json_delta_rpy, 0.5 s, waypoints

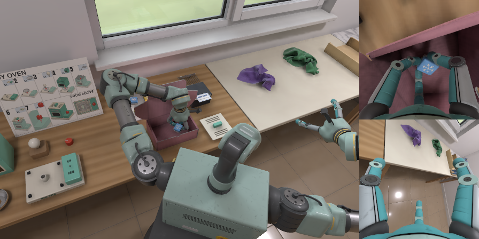R 435 -344 306, 86 11 -50, 25 -94 22, 142, tips 0 -82 147, 71 41 147, -71 41 147. L 453 213 35, 18 -2 -98, -63 -77 -9, 25, tips 0 29 146, 3 -2 145, -25 -15 146. Base. Camera -281 64 975, 62 13 -77, 28 -96 6

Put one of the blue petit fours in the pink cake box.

{"right": {"position": {"x": -0.3, "y": 0.3, "z": 0.2}, "rotation": {"roll": 0.0, "pitch": -0.1, "yaw": 0.0}}, "left": {"position": {"x": 0.4, "y": -1.1, "z": -9.5}, "rotation": {"roll": -0.2, "pitch": -0.2, "yaw": 0.0}, "grip": 0.07, "thumb": {"thumb_x": 0.0, "thumb_y": -3.3, "thumb_z": -0.9}, "index": {"index_x": -2.8, "index_y": 1.7, "index_z": -1.6}, "middle": {"middle_x": 3.9, "middle_y": 2.6, "middle_z": -1.2}}, "base": {"forward": 0.1, "left": 0.0, "turn_left": 0.0}}
